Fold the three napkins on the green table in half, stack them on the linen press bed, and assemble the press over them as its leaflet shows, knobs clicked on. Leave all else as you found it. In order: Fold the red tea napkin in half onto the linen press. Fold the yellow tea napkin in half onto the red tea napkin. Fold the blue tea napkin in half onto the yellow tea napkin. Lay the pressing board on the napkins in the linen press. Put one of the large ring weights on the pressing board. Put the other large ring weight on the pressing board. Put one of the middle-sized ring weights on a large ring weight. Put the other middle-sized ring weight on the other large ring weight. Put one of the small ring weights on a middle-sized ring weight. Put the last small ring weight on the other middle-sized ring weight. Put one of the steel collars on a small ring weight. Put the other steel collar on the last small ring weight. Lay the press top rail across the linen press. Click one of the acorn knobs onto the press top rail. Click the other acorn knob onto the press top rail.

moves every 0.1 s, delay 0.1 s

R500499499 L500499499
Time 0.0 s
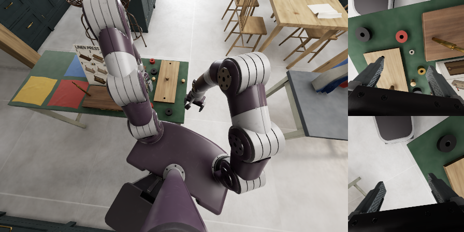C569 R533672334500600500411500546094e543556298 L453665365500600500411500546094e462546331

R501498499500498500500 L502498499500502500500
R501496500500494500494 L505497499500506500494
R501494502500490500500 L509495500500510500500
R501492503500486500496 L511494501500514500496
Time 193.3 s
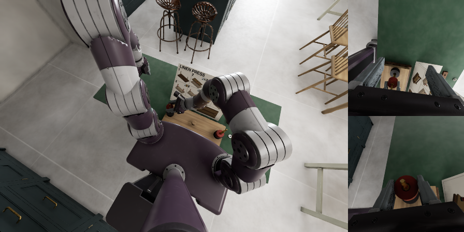C569 R493675335429567521528500596049e541572298 L458641361500600500545500590092e468534313

R500505499
R500505499
R500504499
R500505498
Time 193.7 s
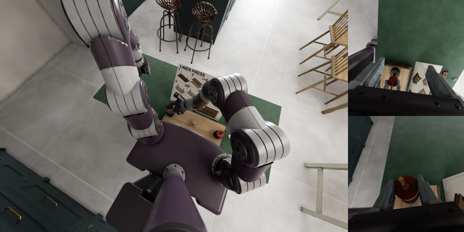C569 R493677335429567521528500596049e541574299 L458641361500600500545500590092e468534313

R500504499
R500504499
R500504498
R500505498
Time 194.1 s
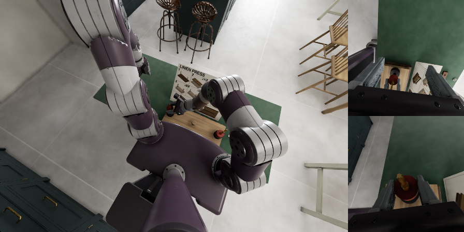C569 R493680335429567521528500596049e541576300 L458641361500600500545500590092e468534313

R500505498
R500504499
R500504499
R500504498
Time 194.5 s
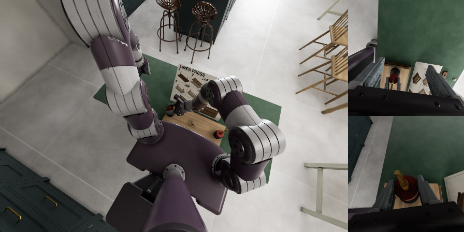C569 R493682335429567521528500596049e541579301 L458641361500600500545500590092e468534312

R500505498
R500505498
R500504499
R500504498
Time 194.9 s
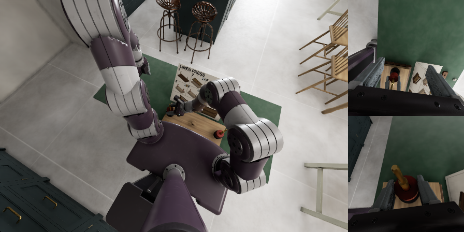C569 R493685335429567521528500596049e540581301 L458641361500600500545500590092e468534312

R500504498
R500504498
R500504499
R500505499
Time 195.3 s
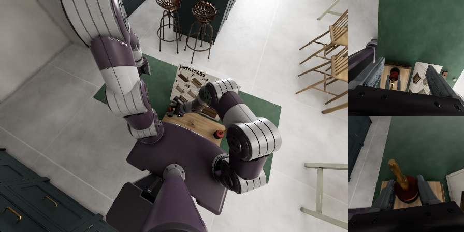C569 R493687335429567521528500596049e540583302 L458641361500600500545500590092e468534312

R500505498
R500504498
R500504499
R500504499
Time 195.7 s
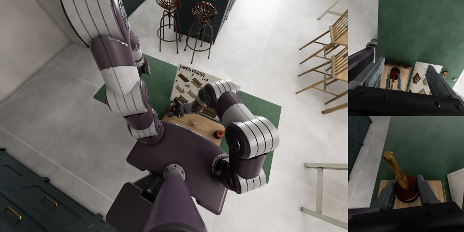C569 R493689335429567521528500596049e540585303 L458641361500600500545500590092e468534312

R501498499
hold
R500499499
hold
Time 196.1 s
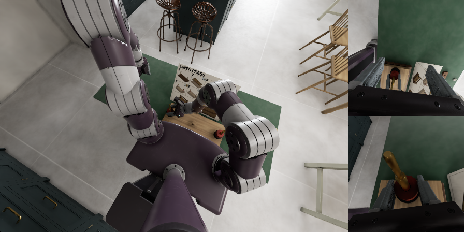C569 R493689335429567521528500596049e540585303 L458641361500600500545500590092e468534312

hold
hold
R500500498500500500519
hold
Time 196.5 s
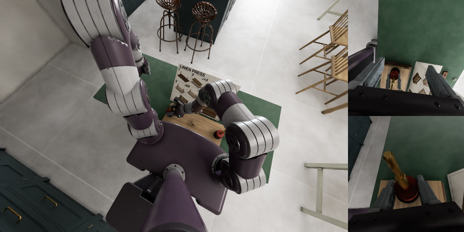C569 R493689335429567521528500596050e540585303 L458641361500600500545500590092e468534312

hold
R501499499
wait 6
R501499498
hold
hold
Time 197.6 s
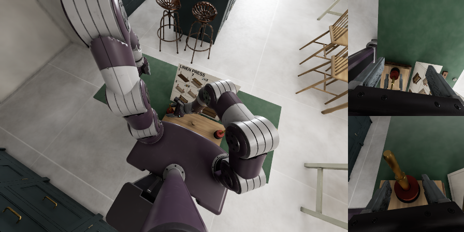C569 R493689335429567521528500596068e540585303 L458641361500600500545500590092e468534312

R508490497
R516481495
R527472493
R535469491499501500497
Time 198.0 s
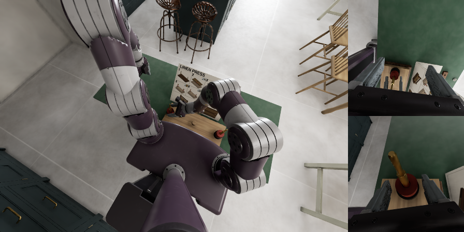C569 R496686334429567521529500596068e543582302 L458641361500600500545500590092e468534312

R541469492499504500500
R544471493499506500500
R546475494500508500500
R547477495500508500500
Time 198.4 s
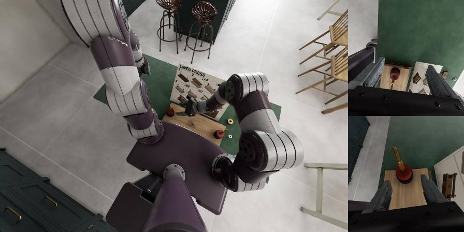C569 R512673332430567525534500594065e554569297 L458641361500600500545500590092e468534313

R547477495499508500500
R548477495499508500500
R548478495500508499500
R549478495500508499497
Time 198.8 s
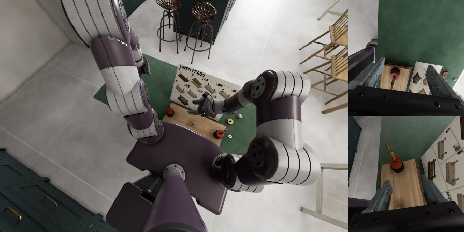C569 R532664330433567533545500589065e567560290 L458641361500600500545500590092e468534313

R549480495500508500500
R550484494499508500500
R551489493499510500500
R553494493500512500500
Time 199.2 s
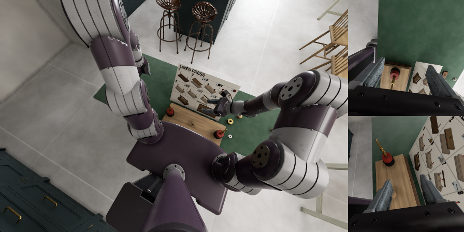C569 R552656328438567541555500584062e578553282 L458641361500600500545500590092e468534313

R553501492500513499500
R553505492500513499500
R553508492500514499500
R554509491500514500500
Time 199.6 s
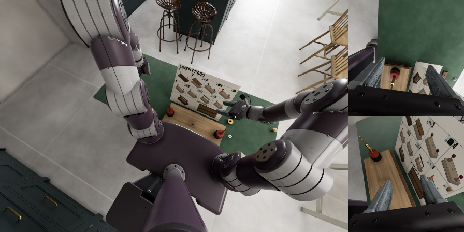C569 R574655325446567551569500573062e588553276 L458641361500600500545500590092e468534313

R553510491499514500500
R552512491499514499500
R548520492500515499500
R542529493500514499500
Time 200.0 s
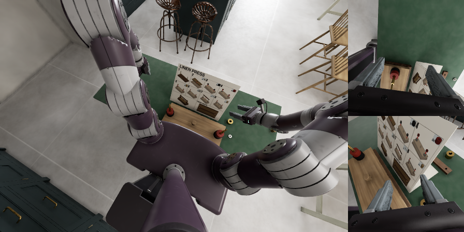C569 R596660322457567560582501558062e599558271 L458641361500600500545500590092e467534313

R529539495500511499500
R517547497500508499500
R508551498500506499500
R503550499499505499500
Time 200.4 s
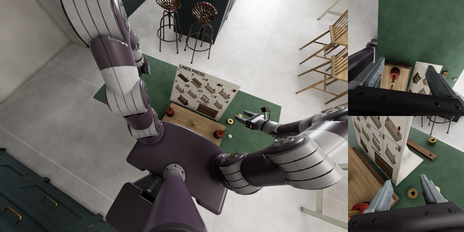C569 R608675320466566567590500545062e609571271 L458641361500600500545500590092e467534313

R501541499
R500528498500503499500
R500514498
hold
